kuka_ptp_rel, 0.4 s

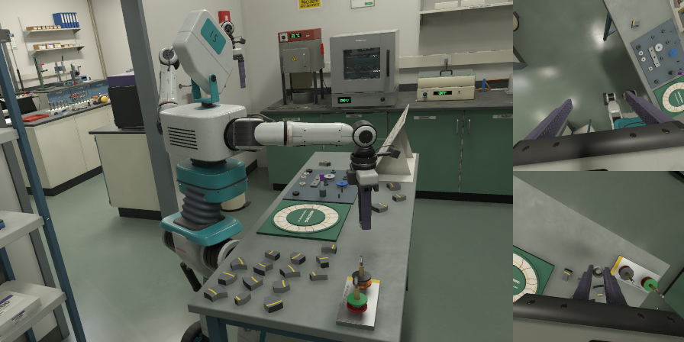R joints 69 141 -81 90 -74 85 -1, 19 -694 976, 1 0 -100, -75 -66 0, 25. L joints 157 24 -137 67 -35 107 -155, 437 243 1277, 0 0 -100, 0 -100 0, 128. Torso joints 347. Base. Camera -918 -1236 1519, 66 67 -32, 69 -72 -10

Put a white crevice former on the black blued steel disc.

R: PTP_REL {A1 2.65, A2 0.85, A3 -4.75, A4 -14.56, A5 -0.30, A6 0.97, A7 -15.98}
R: GRIP(19.2)
L: PTP_REL {A1 -0.03, A2 -0.01, A3 0.00, A4 -0.09, A5 -0.01, A6 0.05, A7 -0.05}
